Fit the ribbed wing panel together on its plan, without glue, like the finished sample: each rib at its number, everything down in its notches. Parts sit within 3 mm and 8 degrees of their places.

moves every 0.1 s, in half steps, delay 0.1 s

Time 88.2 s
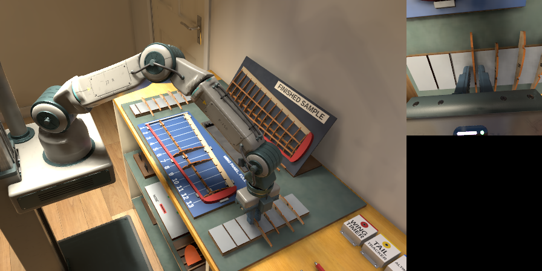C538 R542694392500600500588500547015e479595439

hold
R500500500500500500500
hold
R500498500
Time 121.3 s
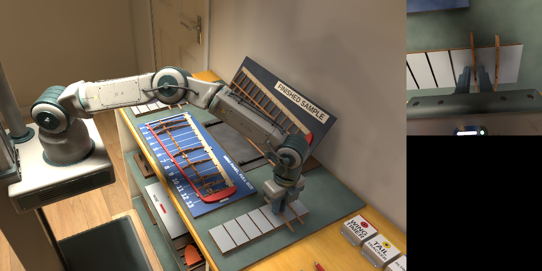C538 R562694400500600500588500547015e486611438

hold
hold
hold
R500498500
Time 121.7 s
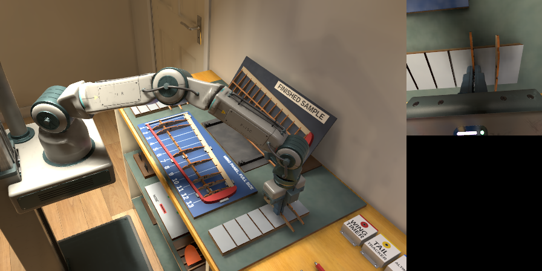C538 R562694400500600500588500547002e486611438

R500486500
R499470502
R490454512498494499500
R477450525499486502500e483446537
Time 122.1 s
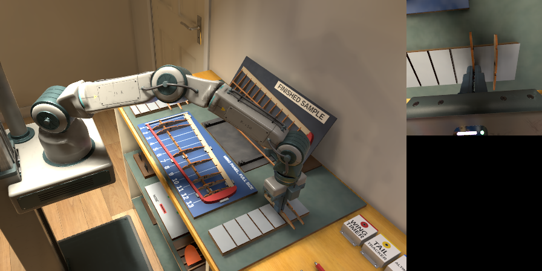C538 R561689401501600500587500548002e485607439

R456462550499474502500
R436484573500464500500
R420496591500454500500
R410498599499448502500
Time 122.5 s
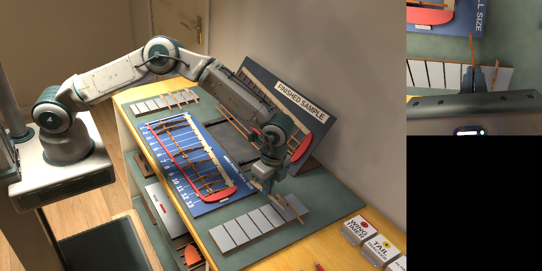C538 R549684415501600500573499568002e477589452

R408500602501446503500
R410502604501446503500
R410500604501446503500
R407500604499446502500
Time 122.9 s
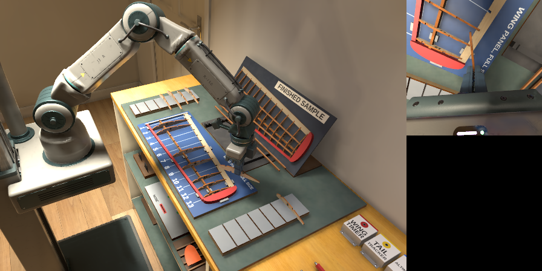C538 R529684436501600500541500591002e463572462

R408500602499446502500
R410500604501446503500
R410500604502446501500
R410500604502446501500
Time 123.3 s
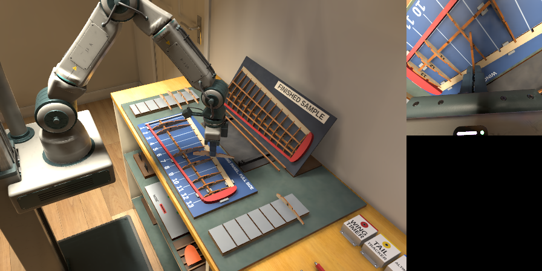C538 R509684457500600500502500600002e449562467

R411500602499446502500
R414500600499448502500
R426502586500456500500
R441506566502466501500
